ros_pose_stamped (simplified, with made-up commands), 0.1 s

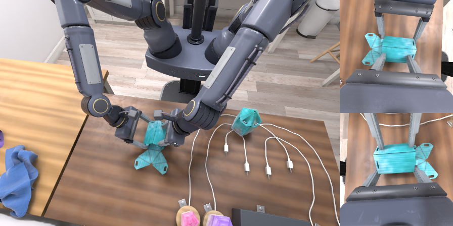R 519 -116 41, -2 59 -81, 100 3 0, 93. L 522 -49 73, 1 -50 -87, -100 -3 0, 60. Base. Camera 730 32 642, -46 -11 -88, -20 98 -2
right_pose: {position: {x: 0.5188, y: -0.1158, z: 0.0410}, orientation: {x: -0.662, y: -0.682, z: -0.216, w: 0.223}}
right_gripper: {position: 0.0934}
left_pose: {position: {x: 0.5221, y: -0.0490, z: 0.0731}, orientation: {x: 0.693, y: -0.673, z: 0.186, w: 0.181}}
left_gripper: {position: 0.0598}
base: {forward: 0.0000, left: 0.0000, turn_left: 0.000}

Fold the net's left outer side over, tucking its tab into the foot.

right_pose: {position: {x: 0.5188, y: -0.1157, z: 0.0402}, orientation: {x: -0.663, y: -0.682, z: -0.215, w: 0.223}}
right_gripper: {position: 0.0875}
left_pose: {position: {x: 0.5234, y: -0.0456, z: 0.0748}, orientation: {x: 0.693, y: -0.672, z: 0.187, w: 0.180}}
left_gripper: {position: 0.0597}
